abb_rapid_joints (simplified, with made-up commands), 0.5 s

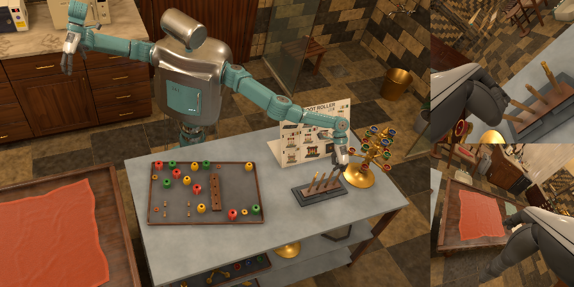R joints 122 58 -54 93 84 -115 31, 444 -363 1315, 0 0 -100, 100 0 0, 96, tips 15 -12 123, 21 106 124, 4 106 125. L joints 108 53 98 55 -68 -69 -77, 264 826 979, 0 0 -100, -77 -64 0, 0, tips 21 -44 80, 18 -46 124, 6 -44 74. Torso joints 290. Base. Camera 1449 569 2281, -64 -18 -75, -35 94 7
T_ROB_R: MoveAbsJ [122.5,58.2,-54.0,92.8,84.1,-115.4,31.2], v10, fine, tool0;
T_ROB_R: g_MoveTo 96.0;
T_ROB_R: Set_thumb [15.0,-12.0,123.1];
T_ROB_R: Set_index [21.2,105.6,124.3];
T_ROB_R: Set_middle [4.0,106.3,125.3];
T_ROB_L: MoveAbsJ [108.3,53.0,97.8,55.4,-67.9,-68.7,-77.0], v10, fine, tool0;
T_ROB_L: g_MoveTo 0.0;
T_ROB_L: Set_thumb [21.3,-43.8,80.3];
T_ROB_L: Set_index [17.6,-45.7,123.8];
T_ROB_L: Set_middle [5.8,-43.7,74.5];
Set_torso [289.8];
Set_base [0.0,0.0,0.0];

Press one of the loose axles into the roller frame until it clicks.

T_ROB_R: MoveAbsJ [122.7,57.6,-54.2,92.7,83.9,-115.5,31.5], v10, fine, tool0;
T_ROB_L: MoveAbsJ [105.7,54.5,100.8,52.6,-67.7,-67.0,-76.4], v30, fine, tool0;
T_ROB_L: Set_thumb [21.6,-44.1,80.7];
T_ROB_L: Set_index [16.2,-51.5,125.4];
T_ROB_L: Set_middle [5.7,-43.4,74.8];
